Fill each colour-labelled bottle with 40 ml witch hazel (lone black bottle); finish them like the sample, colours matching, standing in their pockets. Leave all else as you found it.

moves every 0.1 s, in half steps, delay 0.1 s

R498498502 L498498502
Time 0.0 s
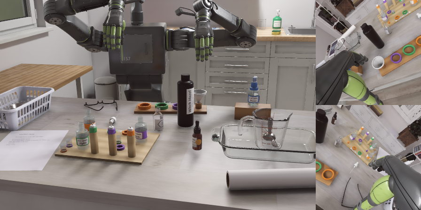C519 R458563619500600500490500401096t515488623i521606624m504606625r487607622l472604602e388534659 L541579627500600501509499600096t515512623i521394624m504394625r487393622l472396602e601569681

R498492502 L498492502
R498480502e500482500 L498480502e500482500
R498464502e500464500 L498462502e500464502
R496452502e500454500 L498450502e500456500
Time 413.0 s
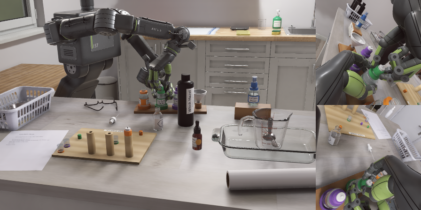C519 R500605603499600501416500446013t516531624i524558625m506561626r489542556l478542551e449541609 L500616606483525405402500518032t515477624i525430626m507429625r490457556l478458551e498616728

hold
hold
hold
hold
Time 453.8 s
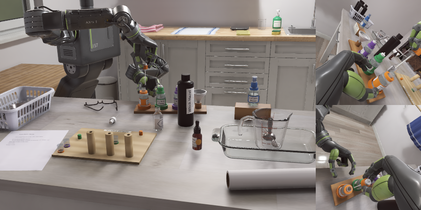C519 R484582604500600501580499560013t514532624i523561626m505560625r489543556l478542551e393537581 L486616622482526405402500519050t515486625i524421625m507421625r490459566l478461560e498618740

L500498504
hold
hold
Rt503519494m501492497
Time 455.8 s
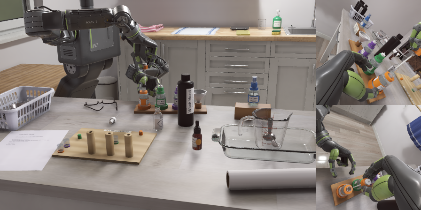C519 R484582604500600501580499560014t514532624i523561626m507561625r489543556l478542551e393537581 L486616623482526405402500519050t515486625i524421625m507421625r490459566l478461560e498618740

hold
Rt504519493m499491496
hold
hold
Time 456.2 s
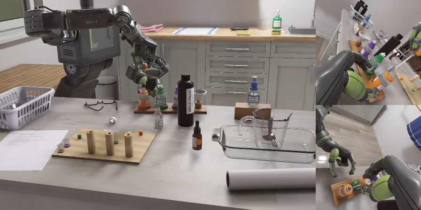C519 R484582604500600501580499560014t514532624i523561626m507561625r489543556l478542551e393537581 L486616623482526405402500519050t515486625i524421625m507421625r490459566l478461560e498618740

hold
hold
hold
hold
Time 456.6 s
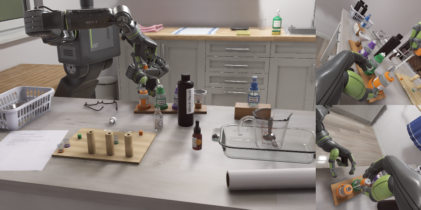C519 R484582604500600501580499560013t516532624i523561626m506560625r489543556l478542551e393537581 L486616623482526405402500519050t515486625i524421625m507421625r490459566l478461560e498618740

hold
Rt501518494
hold
hold
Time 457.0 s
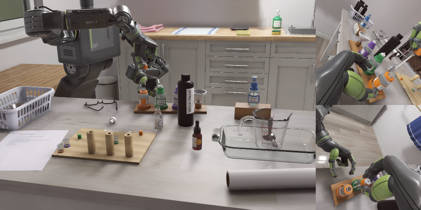C519 R484582604500600501580499560013t516532624i523561626m506560625r489543556l478542551e393537581 L486616623482526405402500519050t515486625i524421625m507421625r490459566l478461560e498618740

hold
hold
hold
hold
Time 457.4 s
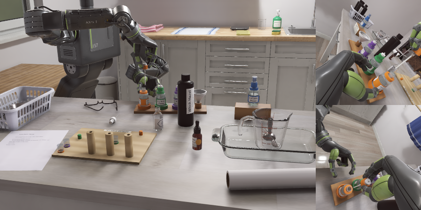C519 R484582604500600501580499560013t515532624i523561626m506560625r489543556l478542551e393537581 L486616623482526405402500519050t515486625i524421625m507421625r490459566l478461560e498618740

hold
R495498505498498498500t502520493i498487495 L497498492
R491498505t502521493m499491496 L496496480
R489498505500500498500 L492496469
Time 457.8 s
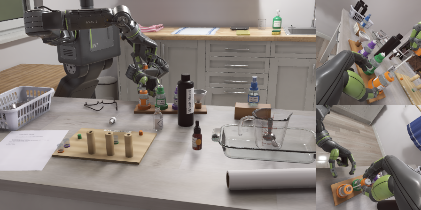C519 R484582604501600500579499561013t515532624i523561626m506560625r489543556l478542551e392537581 L486616622482526405402500519050t515486625i524421625m507421625r490459566l478461560e498618739

R488500503500502496500 L489498463
R492506503 L489498459
R497512504 L491498461e491496457
R500518504 L492498469500498500500e494494465
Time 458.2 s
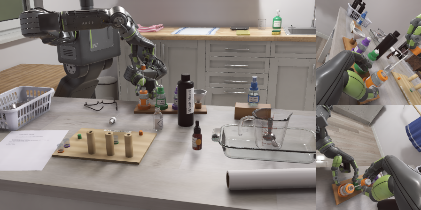C519 R482583604503600500580498560013t515532624i523561625m505560625r489543556l478542551e389538580 L484616613482526405402500519050t515486625i524421625m507421625r490459566l478461560e495619731

R500522504 L495498478
R500522504 L497496488
R499522504 Lm500499500
R499534504
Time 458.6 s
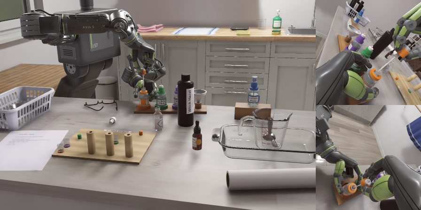C519 R482588604503600500580498560013t515532624i523561625m505560625r489543556l478542551e390539580 L483616608483526405402500518050t515486625i524421625m507421625r490459566l478461560e494618726

R498544502 L500498504
R500538502e502512498 Lm499499500
R500526502e504504500
R500512504
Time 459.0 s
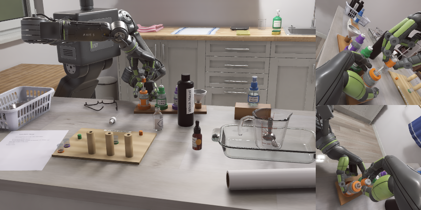C519 R482596604503600500580498560013t515532624i523561625m505560625r489543556l478542551e390543579 L483616608483526405402500518050t515486625i524421625m506421625r490459566l478461560e494618726

R499502504
hold
hold
Lm501499500
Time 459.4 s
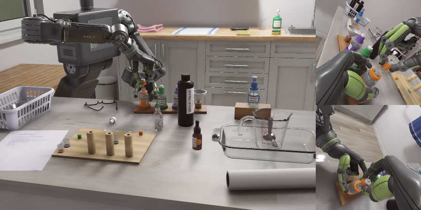C519 R482598604503600500580498560013t515532624i523561625m505560625r489543556l478542551e390543579 L483616608483526405402500518050t515486625i524421625m506421625r490459566l478461560e494618726

hold
hold
hold
hold
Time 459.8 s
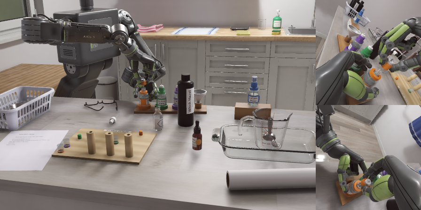C519 R482598604503600500580498560013t515532624i523561625m505560625r489543556l478542551e390543579 L483616608483526405402500518050t515486625i524421625m506420625r490459566l478461560e494618726

hold
hold
hold
hold
